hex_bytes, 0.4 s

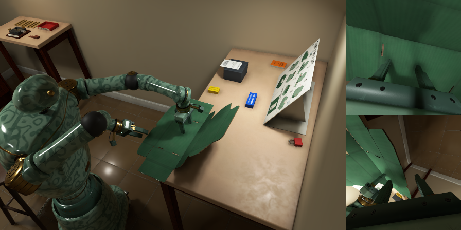R -269 960 870, 78 62 10, -61 71 35, 60. L -49 968 905, 1 100 -1, -51 0 -86, 65. Base. Camera 983, -8 69 71, 99 12 0

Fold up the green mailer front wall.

8897F791F800800800747800800800800800800692800800800
